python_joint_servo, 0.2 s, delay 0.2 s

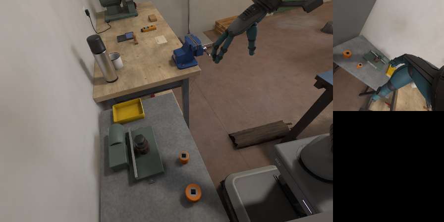R joints 39 -3 -10 74 27 83 -46, 362 -218 419, 0 0 -100, 100 0 0, 81, tips 13 -10 103, 18 89 104, 3 90 105. Torso joints 510. Base. Camera 584 142 672, -3 -65 -76, -98 17 -11
arm.servo_j([0.678, -0.050, -0.176, 1.292, 0.466, 1.454, -0.805])
arm.gripper.move(0.081)
arm.move_thumb(0.013, -0.010, 0.103)
arm.move_index(0.018, 0.089, 0.104)
arm.move_middle(0.003, 0.090, 0.105)
torso.move(0.510)
base.move(0.000, 0.000, 0.000)

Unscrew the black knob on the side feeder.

arm.servo_j([0.678, -0.051, -0.176, 1.292, 0.467, 1.456, -0.804])
base.move(0.066, -0.090, 0.048)
